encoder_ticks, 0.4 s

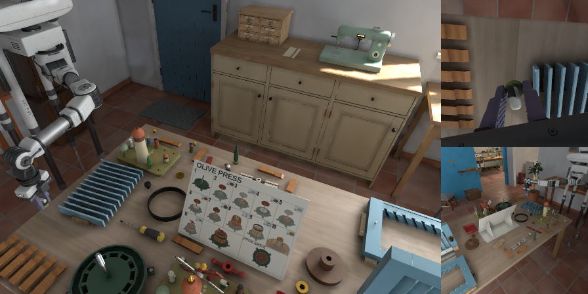R joints 13 92 96 73 86 84 76, 637 -476 120, -1 -1 -100, -31 95 -1, 25. Torso joints 684. Base. Camera 1515 -783 972, -34 69 -64, 89 46 2
2201,3095,3139,2882,3025,3008,2910,25,684,0,0,2048

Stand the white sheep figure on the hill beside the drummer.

2146,3121,3128,2770,2996,3041,2802,20,684,0,0,2048
